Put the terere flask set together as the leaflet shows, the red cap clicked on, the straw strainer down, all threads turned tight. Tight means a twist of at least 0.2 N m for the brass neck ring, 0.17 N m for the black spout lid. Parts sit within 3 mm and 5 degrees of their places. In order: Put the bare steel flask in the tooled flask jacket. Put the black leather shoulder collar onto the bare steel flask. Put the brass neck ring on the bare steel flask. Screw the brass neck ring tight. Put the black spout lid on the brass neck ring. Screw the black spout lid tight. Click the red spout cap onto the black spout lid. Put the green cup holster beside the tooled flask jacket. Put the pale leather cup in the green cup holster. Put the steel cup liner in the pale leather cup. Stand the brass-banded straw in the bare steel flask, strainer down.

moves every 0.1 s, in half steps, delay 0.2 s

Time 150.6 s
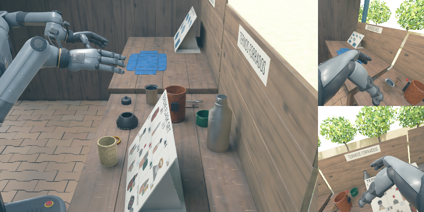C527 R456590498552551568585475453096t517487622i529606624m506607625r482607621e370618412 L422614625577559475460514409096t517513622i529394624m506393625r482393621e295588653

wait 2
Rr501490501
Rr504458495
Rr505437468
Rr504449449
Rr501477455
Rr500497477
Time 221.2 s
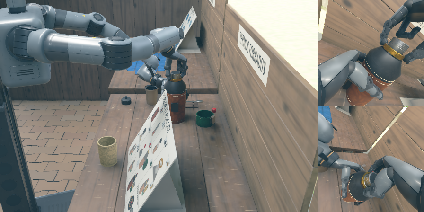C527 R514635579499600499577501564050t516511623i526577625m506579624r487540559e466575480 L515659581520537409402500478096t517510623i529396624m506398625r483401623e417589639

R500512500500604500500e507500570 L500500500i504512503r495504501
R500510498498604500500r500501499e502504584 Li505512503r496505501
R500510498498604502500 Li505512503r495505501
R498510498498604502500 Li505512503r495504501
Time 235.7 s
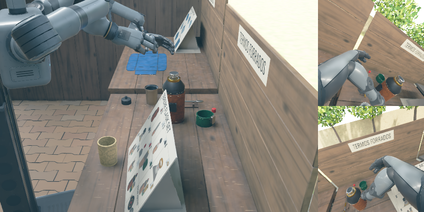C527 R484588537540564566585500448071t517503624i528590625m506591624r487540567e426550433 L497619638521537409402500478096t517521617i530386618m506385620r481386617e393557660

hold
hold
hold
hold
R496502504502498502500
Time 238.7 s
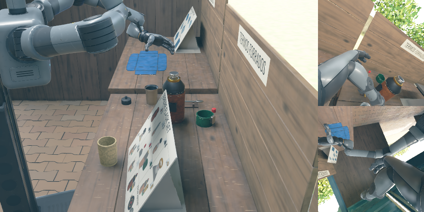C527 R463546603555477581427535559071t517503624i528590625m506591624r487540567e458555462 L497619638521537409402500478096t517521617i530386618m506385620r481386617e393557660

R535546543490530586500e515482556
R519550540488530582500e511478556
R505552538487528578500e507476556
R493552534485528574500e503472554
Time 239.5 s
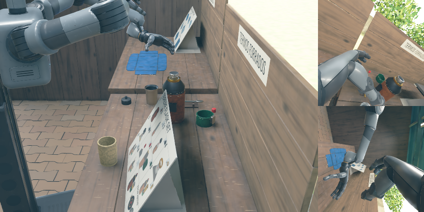C527 R474570618558568545465471589071t517503624i528590625m506591624r487540567e463547486 L497619638521537409402500478096t517521617i530386618m506385620r481386617e393557660

R462544507479522548500e491478540
R462540505479522542500e491480536
R460536501479520536500e491482534
R462530499481518532500e491484530
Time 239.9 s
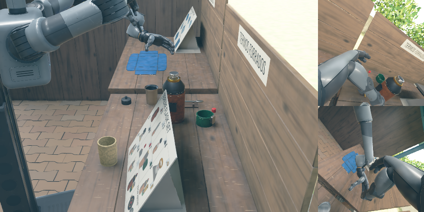C527 R466581621531592524494476597071t517503624i528590625m506591624r487540567e462542495 L497619638521537409402500478096t517521617i530386618m506385620r481386617e393557660

R466526497483516528500e492486526
R472520497486514522500e492488522
R476514498488510516500e492490518
R480512498490508512500e494492514
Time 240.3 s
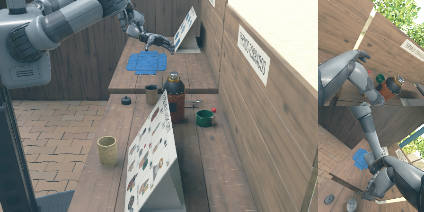C527 R456589620508599506514492599071t517503624i528590625m506591624r487540567e459538503 L497619638521537409402500478096t517521617i530386618m506385620r481386617e393557660

R488508498494506508500e496494508
R494502498498502504500
hold
hold
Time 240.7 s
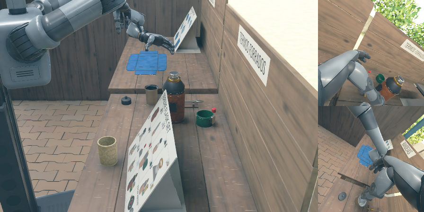C527 R453591619501600500519500598071t517503624i528590625m506591624r487540567e458537505 L497619638521537409402500478096t517521617i530386618m506385620r481386617e393557660

R500500500500500500500
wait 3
R502500500
hold
hold
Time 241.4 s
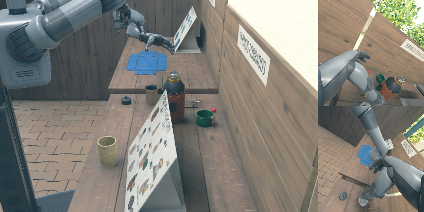C527 R452591619500600500519500598071t517503624i528590625m506591624r487540567e459537505 L497619638521537409402500478096t517521617i530386618m506385620r481386617e393557660

hold
R500546500t500502499i500497500m500497500
R500592500t500503499
R500614500t500499500i500499500m500499500e516540512
R500612500t500508500i500495500m500495500r500500499e514540516
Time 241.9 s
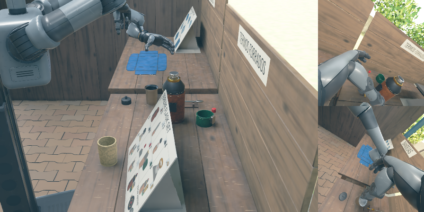C527 R453595619500600500519500598070t517503624i527590625m506590624r487540567e459538505 L497619638521537409402500478096t517521617i530386618m506385620r481386617e393557660

R498612500500500500500t500501500i500499500m500499500r500499500
R496610498t500501500r500500501
R498610500i500502500r500500501
R500610500498500498500
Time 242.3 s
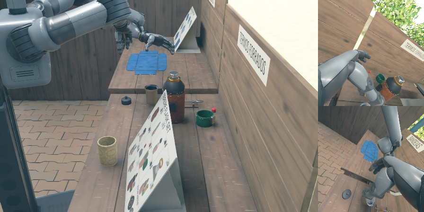C527 R452622619500600500519500598062t517508623i527586625m506586624r487540566e464551509 L497619638521537409402500478096t517521617i530386618m506385620r481386617e393557660

R500612500e508570516
R500604500e504566516
R500564500e502544506
hold
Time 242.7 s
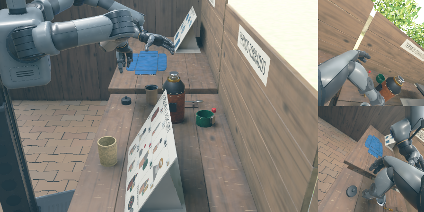C527 R452643619501600499519501598064t517506624i527587625m506587624r487540567e465563512 L497619638521537409402500478096t517521617i530386618m506385620r481386617e393557660

R500500498
hold
hold
R502508500 L500510500
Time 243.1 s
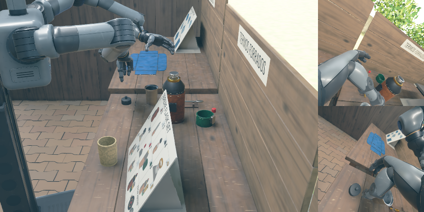C527 R452651619501600499519501598065t517506624i527587625m506587624r487540567e465569513 L497619638521537409402500478096t517521617i530386618m506385620r481386617e393557660

R500524500e500526500 L500526500e502522500
R500542500e500542500 L500542500e502538500
R500552500e500552500 L500552498e504548500
R500546500e500546500 L502546498e502544500
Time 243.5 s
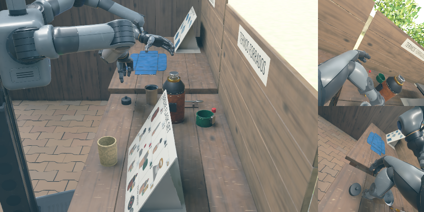C527 R452654619501600499519501598065t517506624i527587625m506587624r487540567e465571513 L497622638521537409402500478096t517521617i530386618m506385620r481386617e393559660

R498536500e500538500 L500536500e500538500
R498536500e500538500 L498536500e500538500
R500538500e500540500 L498538500e500540500
R500534500e500536498 L500534500e498538500
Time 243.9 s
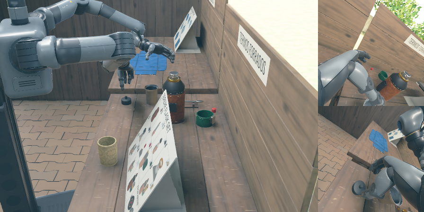C527 R452665619501600499519501598065t517506624i527587625m506587624r487540567e465583513 L497633638520537409402500478096t517521617i530386618m506385620r481386617e393571660

R500520500e500522498 L502520500e496526500
hold
hold
R500500498
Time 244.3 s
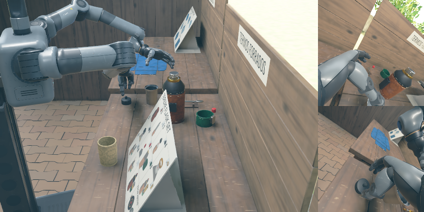C527 R452671619501600499519501598065t517506624i527587625m506587624r487540567e465588513 L497639638520537409402500478096t517521617i530386618m506385620r481386617e393576660

hold
L500502500
R502512498
R502532494
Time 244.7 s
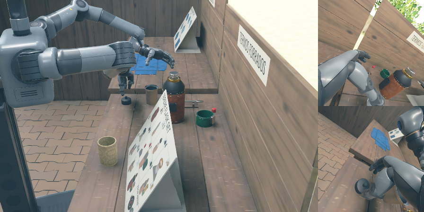C527 R452671619501600499519501598065t517506624i527587625m506587624r487540567e465588513 L497638638521537409402500478096t517521617i530386618m506385620r481386617e393576660

R502544494498502500500
R502546496
R502542498
R502542498
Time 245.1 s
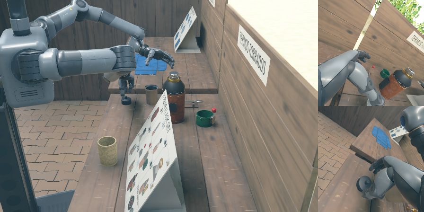C527 R452677618501600498519502598065t517506624i527587625m506587624r487540567e465594513 L497639638521537409402500478096t517521617i530386618m506385620r481386617e393576660

R502530498
R500514498
hold
R498500500
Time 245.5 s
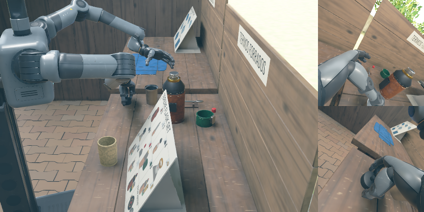C527 R453685618501600498519502598065t517506624i527587625m506587624r487540567e465599513 L497639638521537409402500478096t517521617i530386618m506385620r481386617e393576660

Rt500505500i500495500m500495500
hold
Rt500505500i500495500m500495500
Rt500504500i500495500m500495500
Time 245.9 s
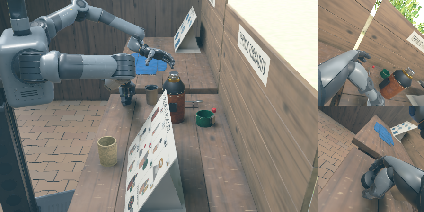C527 R452685618501600498519502598063t517507624i527586625m506586624r487540567e465599513 L497639638521537409402500478096t517521617i530386618m506385620r481386617e393576660

Rt500504500i500495500m500495500
Rt500504500i500495500m500495500
Rt500504500i500495500m500495500
Rt500499500i500498500m500495500
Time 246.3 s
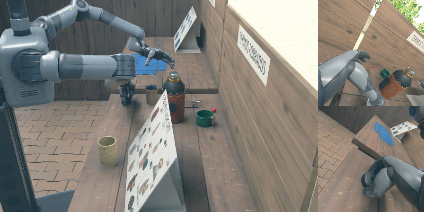C527 R452685618501600498519502598050t517513624i526579625m506579624r487540567e465599513 L497639638521537409402500478096t517521617i530386618m506385620r481386617e393576660

Rt501511499i500495499m500496499r500500498
Rt502524495i499490498m500492497r500500497
Rt503535491i499485497m500487496r500500497
Rt503532492r500500497
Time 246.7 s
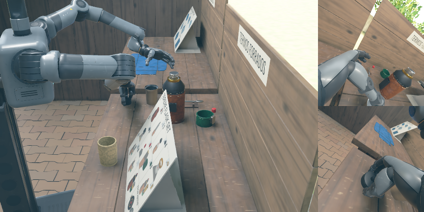C527 R452685618501600498519502598045t517514624i526576624m506576624r487540566e465599513 L497639638521537409402500478096t517521617i530386618m506385620r481386617e393576660

Rt503533491i499482496m500483495r500500497
Rr500500497
Rr500500497
hold
